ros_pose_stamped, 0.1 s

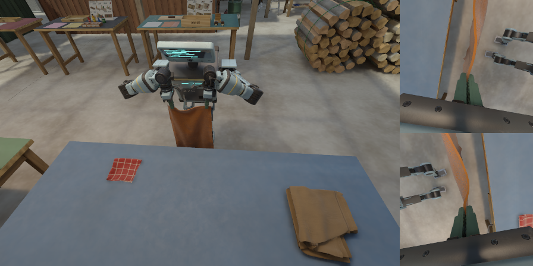R 447 -103 1051, 0 9 -100, 100 0 0, 3. L 443 110 1055, 4 -8 -100, -100 0 -4, 2. Base. Camera 1322 167 1736, -69 -8 -72, -8 100 -4
right_pose: {position: {x: 0.4471, y: -0.1029, z: 1.0505}, orientation: {x: -0.706, y: -0.707, z: -0.032, w: 0.034}}
right_gripper: {position: 0.0032}
left_pose: {position: {x: 0.4431, y: 0.1099, z: 1.0555}, orientation: {x: 0.706, y: -0.707, z: 0.039, w: 0.015}}
left_gripper: {position: 0.0025}
base: {forward: 0.0000, left: 0.0000, turn_left: 0.000}

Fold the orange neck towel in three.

right_pose: {position: {x: 0.4506, y: -0.1027, z: 1.0486}, orientation: {x: -0.706, y: -0.706, z: -0.030, w: 0.035}}
right_gripper: {position: 0.0057}
left_pose: {position: {x: 0.4463, y: 0.1100, z: 1.0537}, orientation: {x: 0.707, y: -0.706, z: 0.039, w: 0.015}}
left_gripper: {position: 0.0000}
base: {forward: 0.0306, left: 0.0000, turn_left: 0.000}
